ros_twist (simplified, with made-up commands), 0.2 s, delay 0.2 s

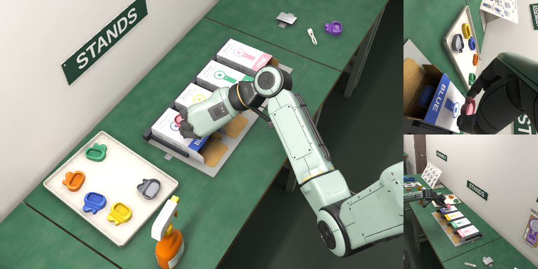R 621 -133 96, 68 -13 -72, 21 98 2, 20, tips 20 28 148, 21 80 150, 8 54 76, -13 50 68. Base. Camera 147 403 1008, 38 -46 -80, -80 -60 -3

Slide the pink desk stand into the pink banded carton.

twist: {linear: {x: 0.012, y: -0.003, z: 0.057}, angular: {x: 0.13, y: 0.50, z: -0.46}}
gripper: {position: 0.005}
thumb: {thumb_x: 0.000, thumb_y: 0.000, thumb_z: 0.000}
index: {index_x: 0.000, index_y: 0.000, index_z: 0.000}
middle: {middle_x: 0.000, middle_y: 0.000, middle_z: 0.000}
ring: {ring_x: 0.000, ring_y: 0.000, ring_z: 0.000}
cmd_vel: {linear: {x: 0.000, y: 0.000}, angular: {z: 0.00}}
